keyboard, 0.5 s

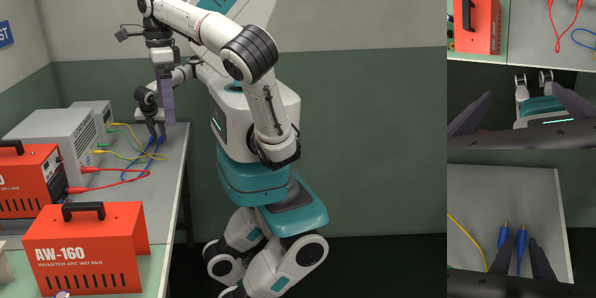R -302 674 1449, 6 89 46, 99 0 -12, 31. L -158 339 884, 0 100 0, -25 0 97, 128. Base. Camera 1484, -2 46 89, 100 4 0

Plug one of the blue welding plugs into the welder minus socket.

R> f10 w5 x31
